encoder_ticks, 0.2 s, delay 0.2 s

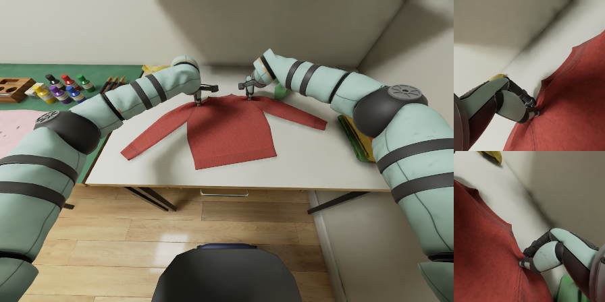R joints 99 35 -83 56 -127 58 -152, 751 -91 797, 2 0 -100, 99 16 1, 0, tips 13 29 105, 18 40 105, 3 38 105. L joints 88 38 -63 71 69 -86 89, 718 116 796, 1 0 -100, -99 -17 -1, 0, tips 13 -28 104, 18 -40 105, 4 -39 105. Torso joints 127. Base. Head 0 41. Camera 226 0 1214, 52 0 -85, 0 -100 0
3179,2451,1109,2684,603,2705,318,0,13,29,105,18,40,105,3,38,105,3048,2477,1336,2853,2830,1074,3065,0,13,-28,104,18,-40,105,4,-39,105,127,0,0,2048,2049,2519

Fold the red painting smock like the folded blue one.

3207,2546,1092,2874,500,2735,468,0,19,72,78,13,12,86,5,26,96,3052,2528,1345,2981,2819,1016,3132,0,19,-69,79,13,-12,86,5,-26,95,127,0,0,2048,2048,2518
